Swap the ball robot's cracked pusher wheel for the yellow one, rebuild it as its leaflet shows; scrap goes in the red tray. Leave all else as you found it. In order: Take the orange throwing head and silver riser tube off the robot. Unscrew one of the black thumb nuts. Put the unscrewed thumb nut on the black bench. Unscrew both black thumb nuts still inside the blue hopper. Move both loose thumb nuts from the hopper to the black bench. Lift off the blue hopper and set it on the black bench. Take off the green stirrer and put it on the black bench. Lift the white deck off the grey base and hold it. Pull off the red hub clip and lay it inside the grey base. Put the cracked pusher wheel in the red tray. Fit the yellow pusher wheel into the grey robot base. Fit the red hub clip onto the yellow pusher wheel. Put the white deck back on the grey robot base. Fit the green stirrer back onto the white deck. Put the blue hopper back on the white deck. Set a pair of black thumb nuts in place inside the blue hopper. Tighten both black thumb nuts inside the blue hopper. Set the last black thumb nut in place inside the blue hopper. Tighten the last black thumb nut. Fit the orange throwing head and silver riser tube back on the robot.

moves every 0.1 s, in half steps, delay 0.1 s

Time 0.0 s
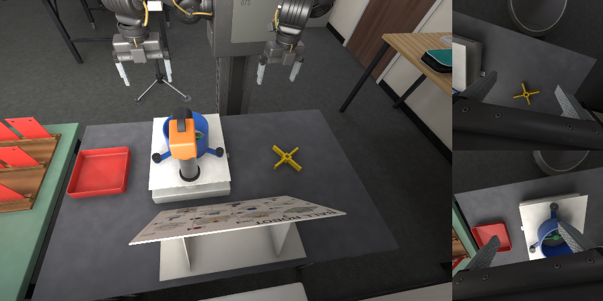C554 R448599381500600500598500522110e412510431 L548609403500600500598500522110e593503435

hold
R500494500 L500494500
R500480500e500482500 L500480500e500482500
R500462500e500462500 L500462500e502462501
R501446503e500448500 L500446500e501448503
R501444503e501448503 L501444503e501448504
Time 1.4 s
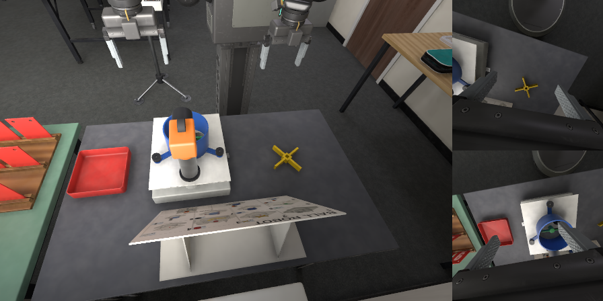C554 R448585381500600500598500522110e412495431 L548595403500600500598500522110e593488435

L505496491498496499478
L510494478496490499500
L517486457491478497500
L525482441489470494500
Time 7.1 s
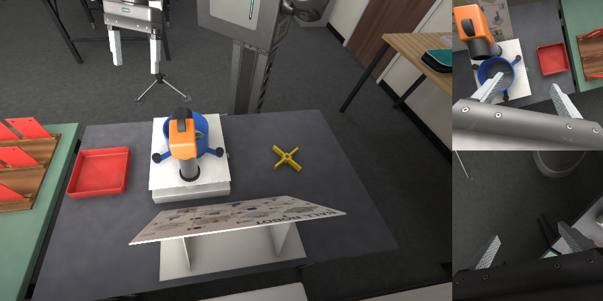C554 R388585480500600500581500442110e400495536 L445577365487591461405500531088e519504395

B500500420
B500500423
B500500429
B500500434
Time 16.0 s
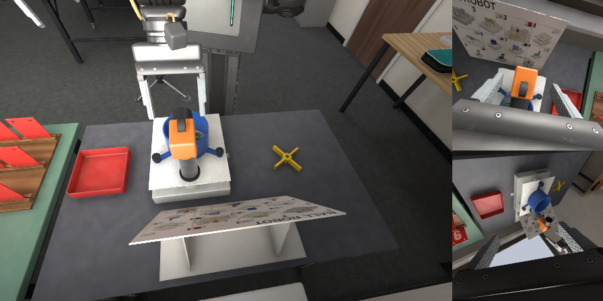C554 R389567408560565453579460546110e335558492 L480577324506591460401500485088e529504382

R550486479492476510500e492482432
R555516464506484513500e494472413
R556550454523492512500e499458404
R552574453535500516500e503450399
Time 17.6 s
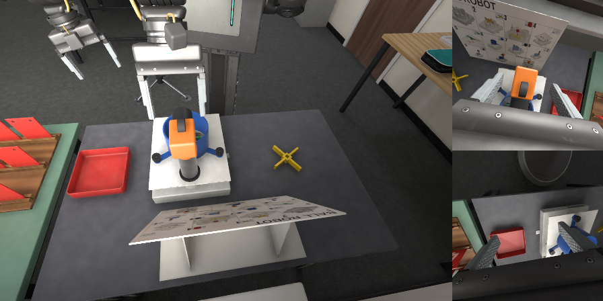C554 R406602394521598495594481530110e346527439 L480577324506591460401499485088e529504382

R475524506506510519500e524470479
R477520505505508517500e522476480
R479514505505508517500e521478482
R482510504504506514500e515482486
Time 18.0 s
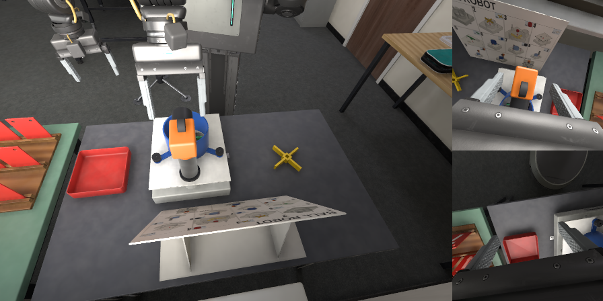C554 R402608395508600498597493523110e351522434 L480577324506591460401500485088e529504382

R486508504503504510500e511486491
R490504503500502506500
hold
R497500501
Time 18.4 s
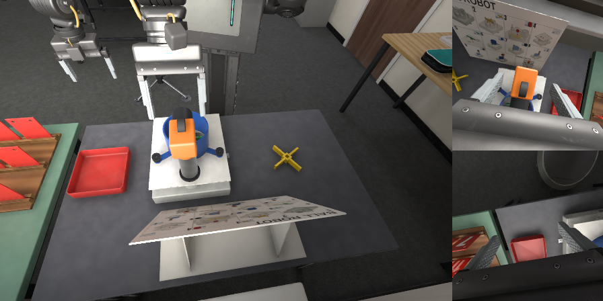C554 R399609396501600500598499520110e353519432 L480577324506591460401499485088e529504382

hold
hold
hold
R515504499502498501460 L502504501
R534510495502494501460 L501508503
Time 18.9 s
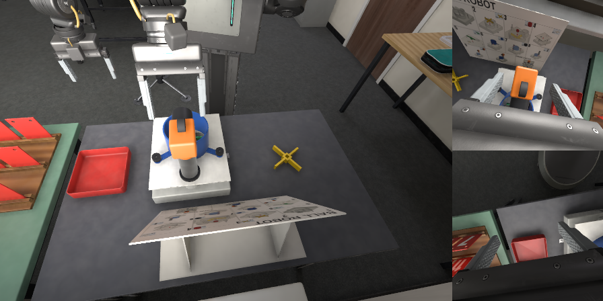C554 R398610396500600500598500520110e353519432 L480577324506591460401500485088e529504382

R565520491500486500460 L501518503
R590528485500478500500 L503526503
R610532483500474500460e582492404 L504538501
R616534483500474500461e596494400 L502544501
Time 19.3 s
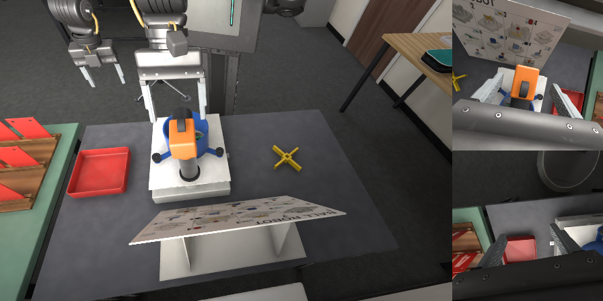C554 R411614394500600500595500530074e360518422 L480580325506591460401500485088e530505381

R620536482501474498500e604502403 L500550500
R620536484501472498500e609510406 L499550502500498500500
R620536482501472498500e612518414 L499552502
R618536484498472499500e615522424 L500550500
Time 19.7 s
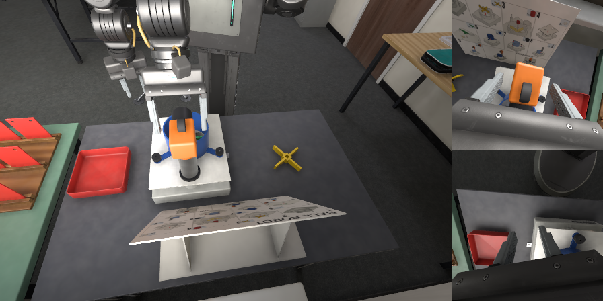C554 R433620391499600501589500546042e380518403 L480590325506591460401500485088e530509378

R618536484498474499500e616526434 L500548500
R618534484498474499500e617528443 L500544500
R613534484501474498500e611528454 L499534502
R606532486501476498500 L500522500
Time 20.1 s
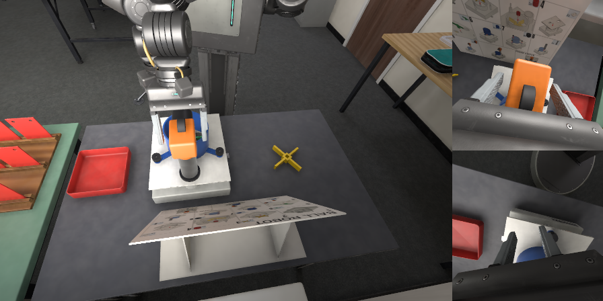C554 R456627387499600500579500561042e402523390 L480599325506591460401500484088e529514375

R582524488501482498500 L500510500
R555516494500488500500
R527508497 L499500502
hold
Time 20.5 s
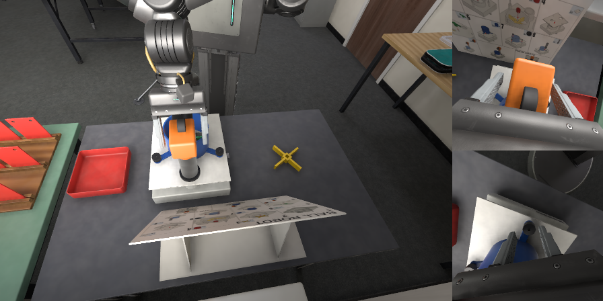C554 R471632385499600501572500569042e419527384 L480601324506591460401500484088e529516374

hold
hold
hold
R500502500 L502500501500500500460
R500506500498498499500 L500498500500500500460
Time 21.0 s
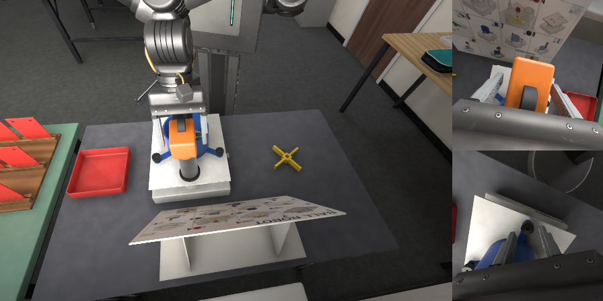C554 R471632385500600501572500570042e420528384 L480601325506591460401500484088e529516374

R498514499 L500498500500500500460
R497520501 L500500500500500500460
R498524499 L500500500500500500460
R500526500 L500500500500500500490
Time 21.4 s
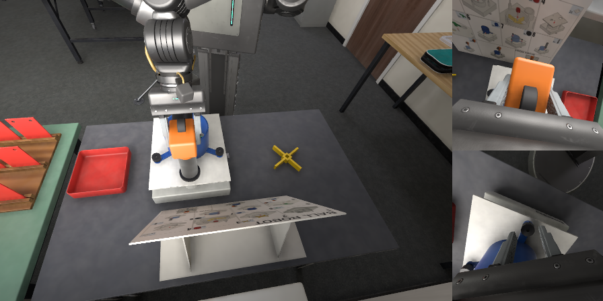C554 R471634385500600500571500570042e420530383 L480601325506591460401500484058e529516374

R502522501 L500494500500500500490
R500514500 L500486500500500500490
R500506500 L500470500
L499456502
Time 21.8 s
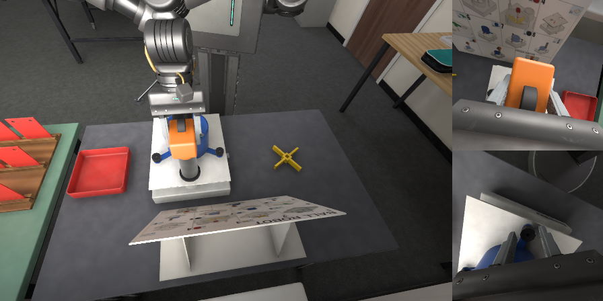C554 R471638385500600500571500570042e421533382 L480600324506591460401500484058e529516374

L499446502
L499442504
L501436503
L506438500
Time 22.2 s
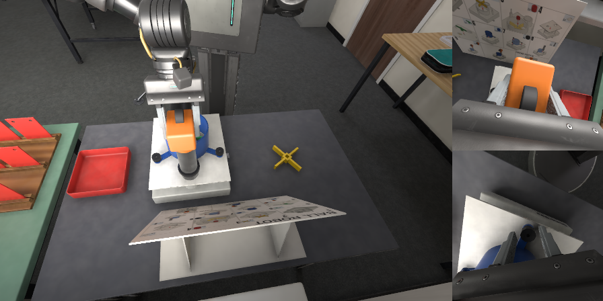C554 R471639385500600500571500570042e421533382 L480592325506591460401500484058e529511377

R499500502 L527448497
L555466494
L589484488e580478496
L613498486e600484492
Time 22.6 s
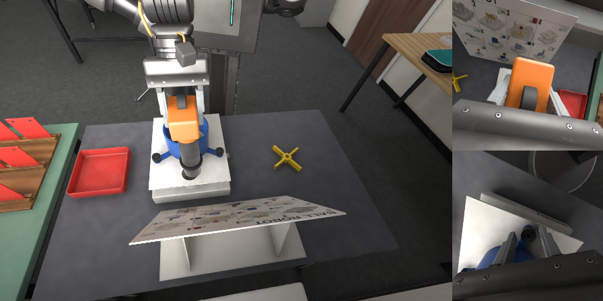C554 R470639385500600500571500570042e421533382 L484582324506591460401500485058e534506379

L624506486e609490491
L625506486e613496492
L621506487e609500497
L622506485501500498500e607504503
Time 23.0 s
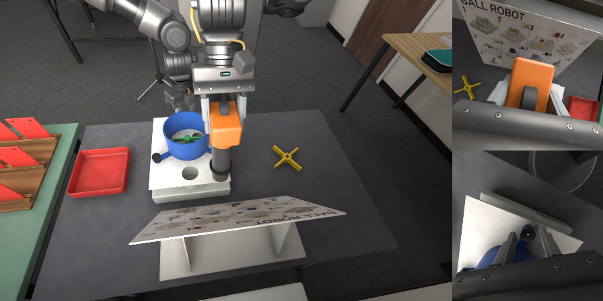C554 R471639385500600500571500570042e421533382 L503583321506591460401500485058e554504377

L624506486e605508509
L621506487e602510512
L624506486e602512518
L621506487e597514521
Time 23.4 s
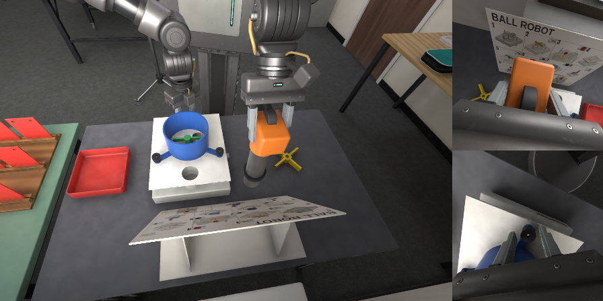C554 R471639385500600500571500570042e421533382 L530585318507591460401500485058e574506378

L624508486e595518525
L622506485500502500500e596530523
L622506485e596540523
L621506487e587540524
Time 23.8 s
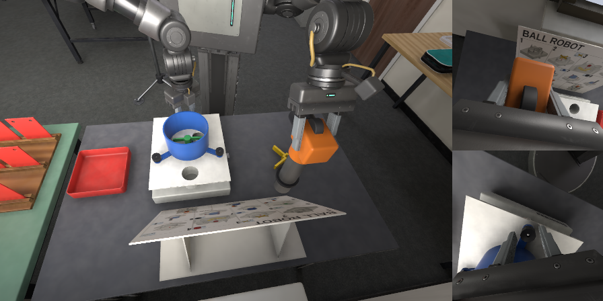C554 R471639385500600500571500570042e421533382 L553587314506591460401500485058e593509382

L621508487e577532529
L615512487
L595522488e557542518
L577536491e550550509
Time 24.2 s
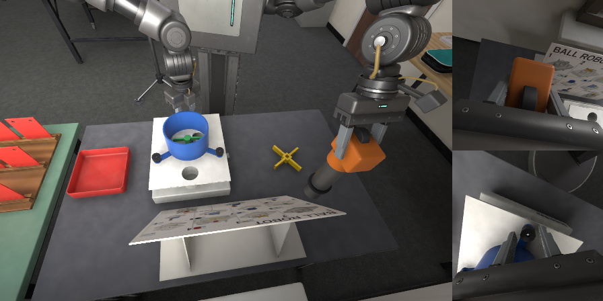C554 R471639385500600500571500570042e421533382 L576590311506591460401500486058e608516387

L553554495
L533568497
L515574501e521558488
L504570501
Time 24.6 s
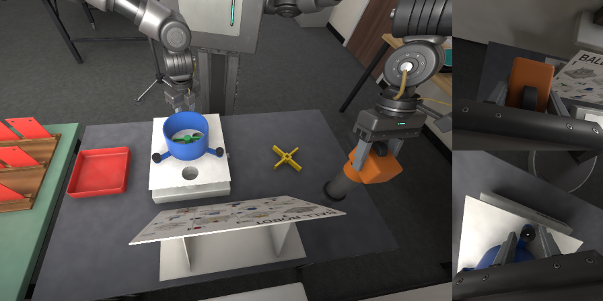C554 R471639385500600500571500570042e421533382 L587598310506591460401500486058e616526388

L499556504
L499542502e507536492
L497524503e506530494
L499512504e502518494
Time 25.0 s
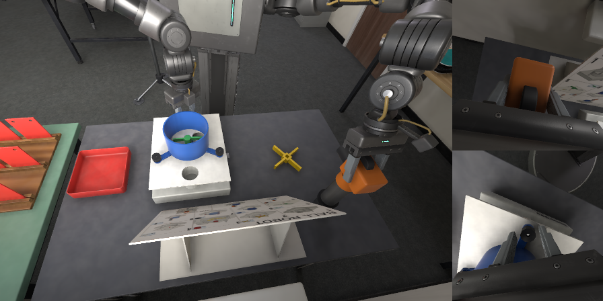C554 R471639385500600500571500570042e421533382 L588612310506591460401500486058e619535386

L499502502
L499502502
hold
hold
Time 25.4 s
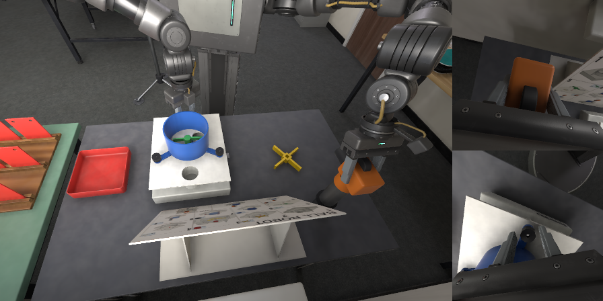C554 R471639385500600500571500570042e421533382 L588613310506591459401500486058e619537386

L500498500
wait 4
L499496502
hold
hold
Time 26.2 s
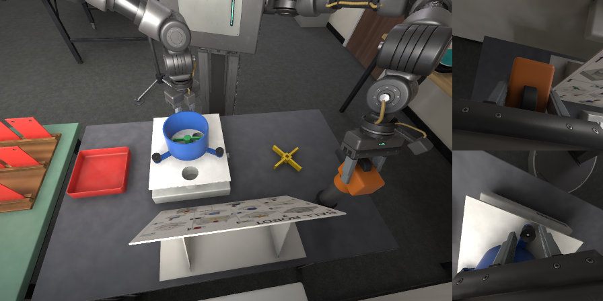C554 R471639385500600500571500570042e421533382 L588613310506591460401500486058e619537386

hold
R499500502501500498460 L500498500500500500530
R499500502501500498460
R499500502500500500460
R500500500498500499460 L497500501
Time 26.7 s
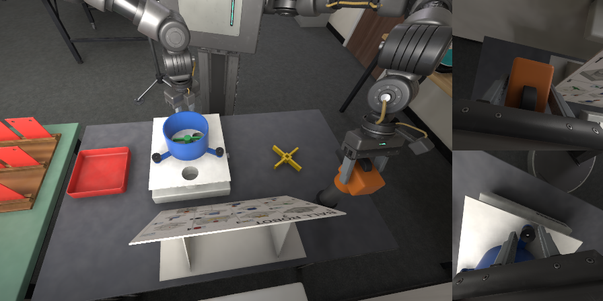C554 R471639385501600500571499570032e420534382 L588613310506591460401500486076e619537386

hold
hold
hold
R500500500500496500500
R500500500500486500500
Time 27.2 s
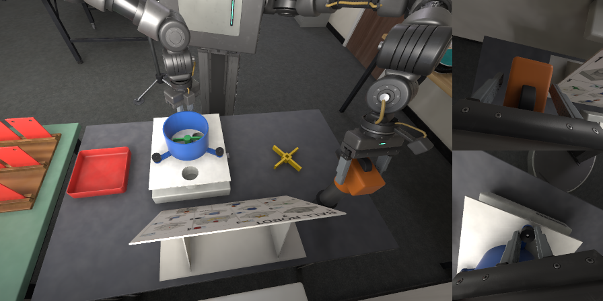C554 R471639385501600500571500570026e420534382 L588613310506591460401500486088e619537386

R500500500500450500500 L500492500
R500500500500410500500 L499482502
R500500500500384500500e511486504 L500460500
R502500501500378500500 L500440500
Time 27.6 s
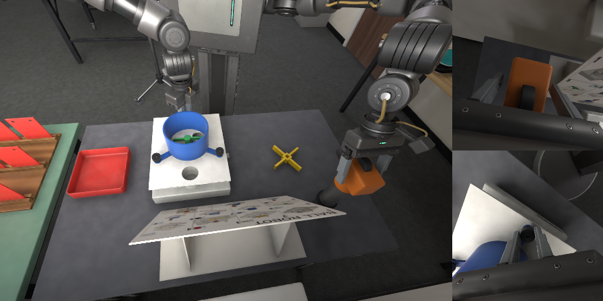C554 R471639385501600500548500587026e420533382 L588612310506591460401500486088e619536386

R502500501498378499500 L500426500
R502500501498378499500e513488505 L500424500
R502500501498378499500 L500440500
R502500501498378499500 L500456500
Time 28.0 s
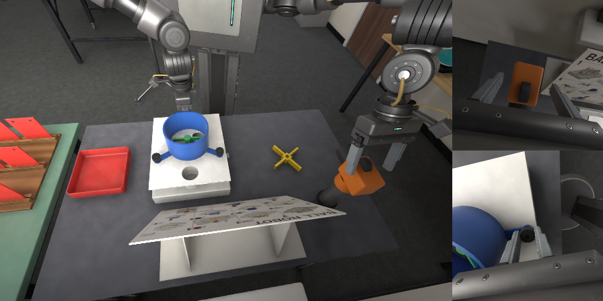C554 R471639385501600501472500596026e422531383 L588599310506591460401500486088e618531387

R502500501498378499500e511486506 L500478500
R502500501498376499500
R502500501498376499500
R501500503498378499500e509488503
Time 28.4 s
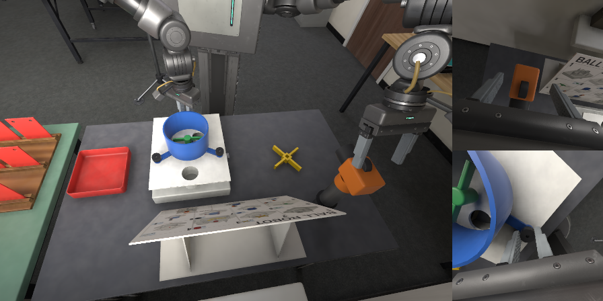C554 R471639385500600500411500546026e424528384 L588594310506591460401500486088e617528388

R499500502498378499500
R499500502500378500500e511484506
R499500502500376500500
R499500502500376500500
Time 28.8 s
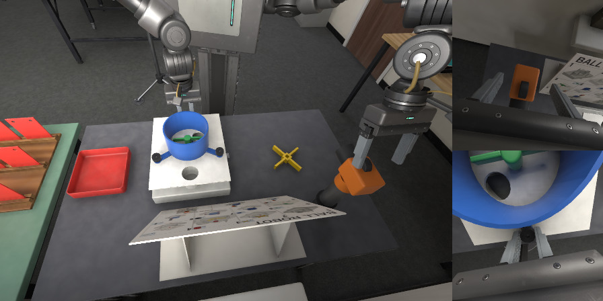C554 R471639385500600500405500469026e426526385 L588594310506591460401500486088e617528388

R499500502500376500500e511486506
R499500502500378500500
R499500502500378500500
R499500502500378500500
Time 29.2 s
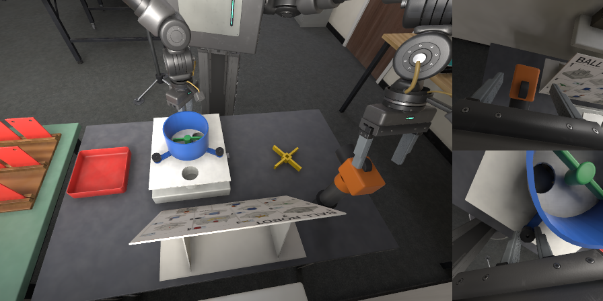C554 R471639385500600500457500410026e428523386 L588594310506591460401500486088e617528388

R500500500500378500500e497506497
R500500500500378500500
R500500500500376500500
R500500500498376499500
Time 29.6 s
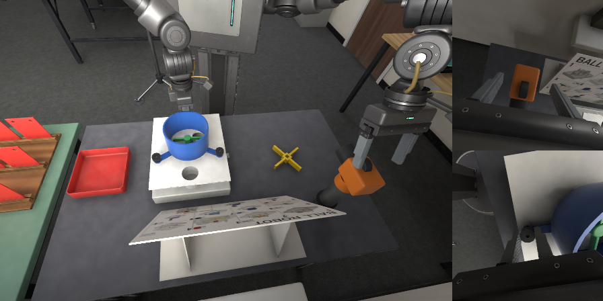C554 R471639385500600500534500406026e428523386 L588594310506591460401500486088e617528388

R500500500498376499500
R500498500498378499500e494504498
R500498500498378499500
R500498500500382500500
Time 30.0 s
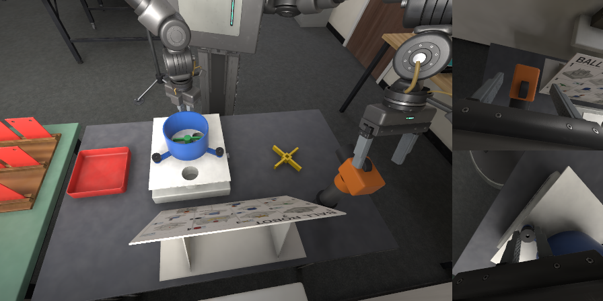C554 R471638385500600500591500459026e429522386 L588594310506591460401500486088e617528388

R500498500500418500500
R500498500500460500500
hold
hold
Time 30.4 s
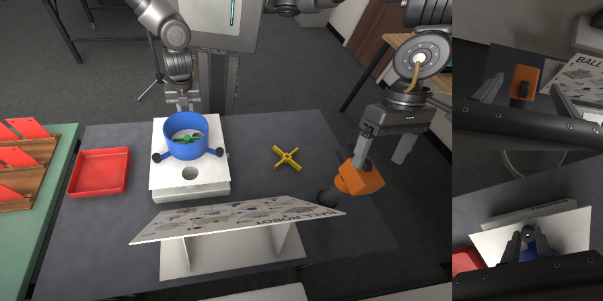C554 R471638385500600500599500514026e429522386 L588594310506591460401500486088e617528388

hold
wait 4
R500498500500506500514
R500498500498518499500
R500498500498556499500
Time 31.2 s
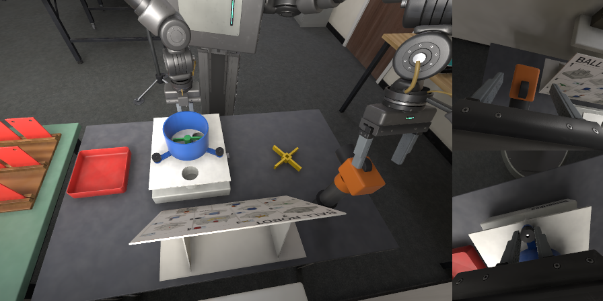C554 R471638385500600500599500513032e429522386 L588594310506591460401500486088e617528388

R500498500500596500500e492506497
R500500500503622499500
R500500500501628498500
R499500502500628500500e491514495
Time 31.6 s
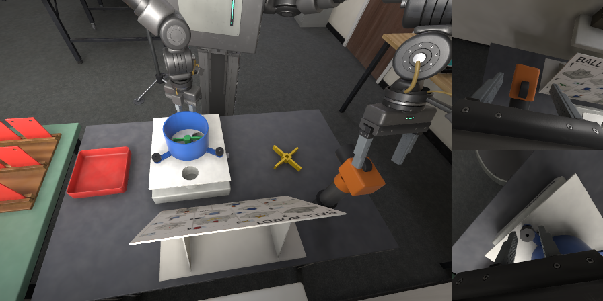C554 R471638385501600500589500454040e427523385 L588594310506591460401500486088e617528388

R499500502500628500500
R499500502500626500500e492506497
R500500500500626500500
R500500500500628500500
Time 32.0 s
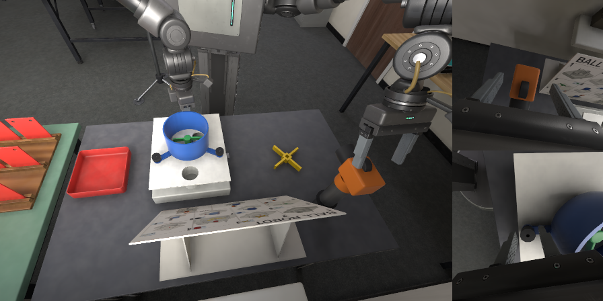C554 R471638385500600500526499403040e425526384 L588594310506591460401500486088e617528388

R500500500501628498500
R498500499500628500500e491514495
R500500500500628500500
R500500500500628500500e495508496
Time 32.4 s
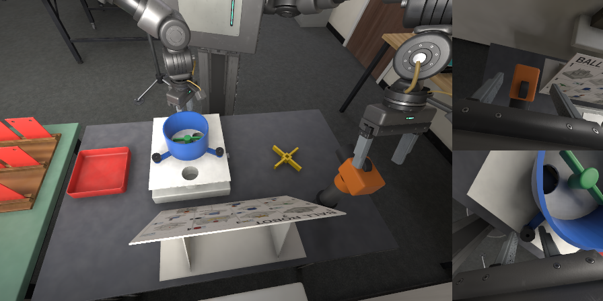C554 R471638385500600500446500416040e423529383 L588594310506591460401500486088e617528388

R502500501501628498500
R500498500500626500500
R499500502500626500500e491510497
R498500499500626500500
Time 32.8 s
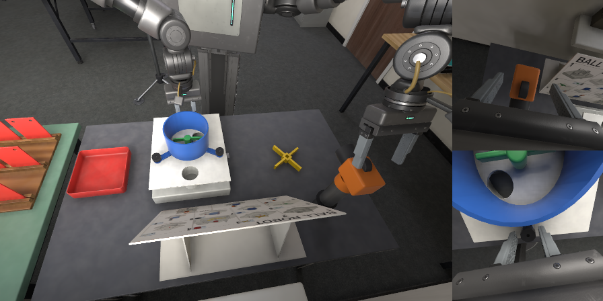C554 R471638385500600500401500484040e422531383 L588594310506591460401500486088e617528388

R500500500500628500500
R500500500500628500500e493512495
R499500502500628500500
R500500500501626498500
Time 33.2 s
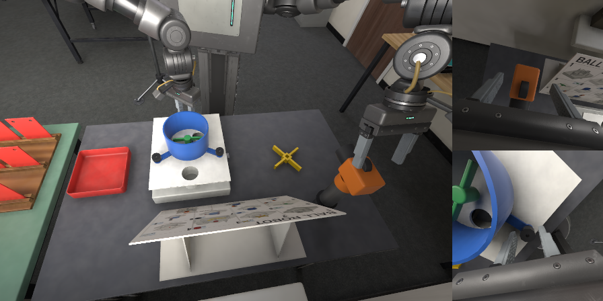C554 R471638385500600500422500562040e420534382 L588594310506591460401500486088e617528388

R500500500501628498500e492512497
R500500500500628500500
R500500500500628500500
R502500501500626500500
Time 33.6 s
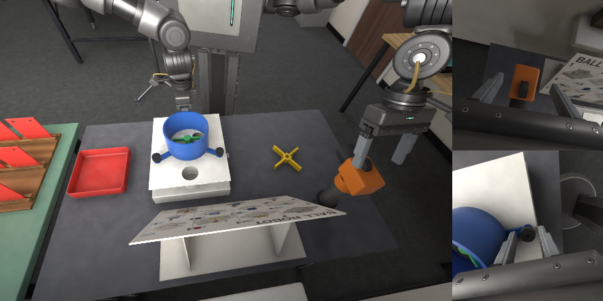C554 R471638385500600499493501600040e419536381 L588594310506591460401500486088e617528388

R500500500501628498500e494514498
R499500502503628499500
R497500501503620499500
R499500502500580500500
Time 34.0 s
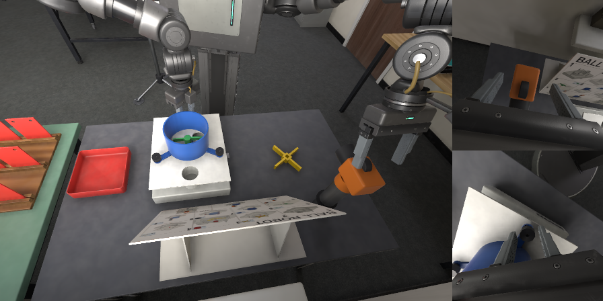C554 R471638385501600500569500572040e418539381 L588594310506591460401500486088e617528388

R500500500499536502500
R500500500500508500500
hold
hold
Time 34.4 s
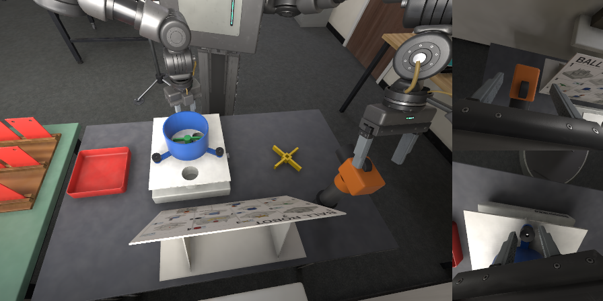C554 R471638385500600500586500552040e417540380 L588594310506591460401500486088e617528388

hold
hold
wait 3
R499502502499494502460
R499502502499482502500
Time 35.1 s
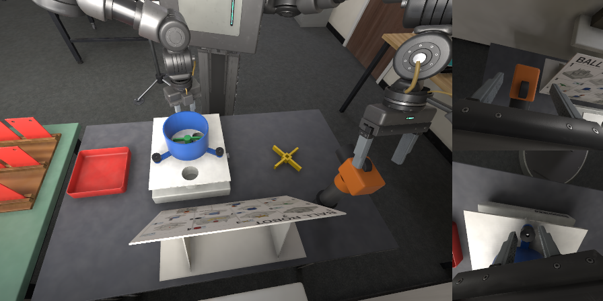C554 R471638385501600500585500552040e417540380 L588594310506591460401500486088e617528388

R499502502499444502500e510490501
R500500500500406500500
R500500500500380500500
R500500500500374500500e507484505
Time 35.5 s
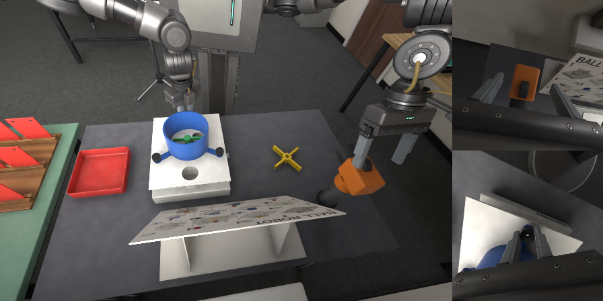C554 R471638385500600500565500576025e418539381 L588594310506591460401500486088e617528388

R501500503500372500500
R501500503500372500500
R501500503502374501500e509486503
R501500503499374502500
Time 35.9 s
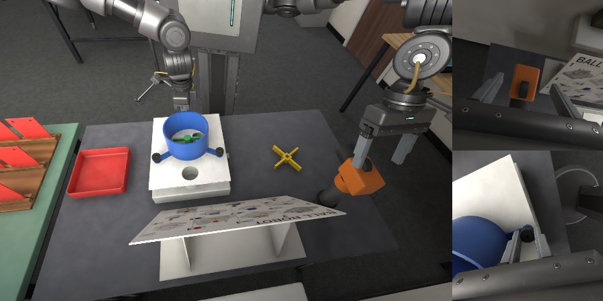C554 R471638385500600500487500599025e419536381 L588594310506591460401500486088e617528388

R501500503499372502500
R501500503499372502500
R501500503500372500500e511486504
R501500503502372501500
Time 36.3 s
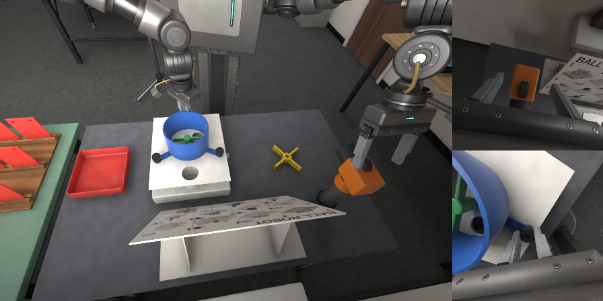C554 R471638385500600499419500558025e420534382 L588594310506591460401500486088e617528388

R501500504502372501500
R499500504502372501500e513488505
R499500504501372503500
R499500504499372502500
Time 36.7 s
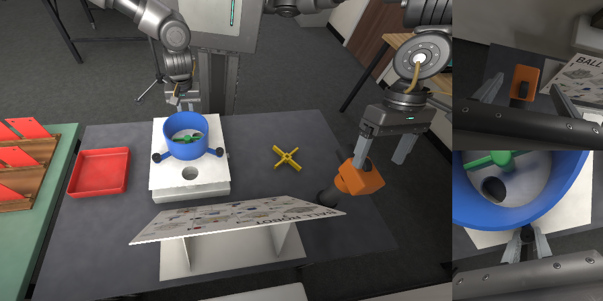C554 R471638385500600500402500479025e422531383 L588594310506591460401500486088e617528388

R499500504499374502500e513486505
R499500504499372502500
R499500504499372502500
R499500504499372502500e513486505
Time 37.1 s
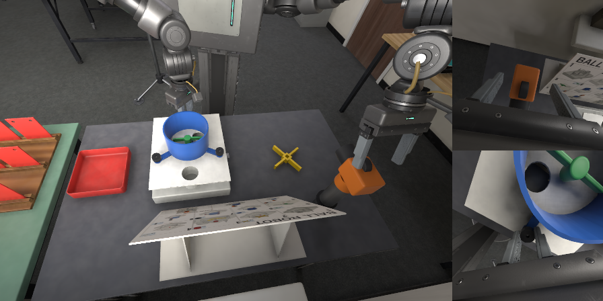C554 R471638385501600500449500414025e424529383 L588594310506591460401500486088e617528388

R499500502499372502500
R499500502499372502500
R497500501499372502500e514484507
R497500501499372502500
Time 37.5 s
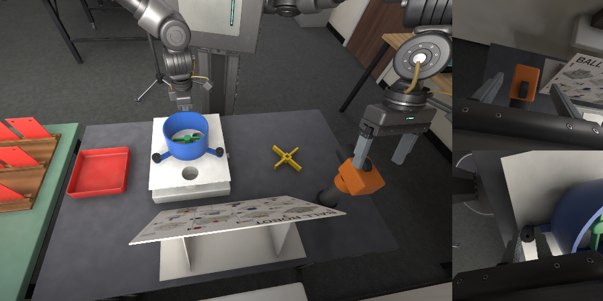C554 R471638385500600500530500405025e425526384 L588594310506591460401500486088e617528388

R497500501499374502500
R499500502499372502500e515486505
R499500502500372500500
R499500502500380500500
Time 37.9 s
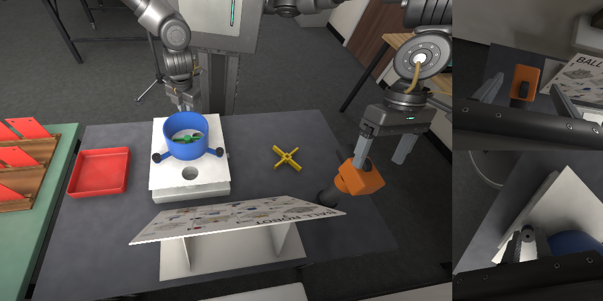C554 R471638385500600500591500458025e427524385 L588594310506591460401500486088e617528388

R499500502500418500500
hold
hold
hold
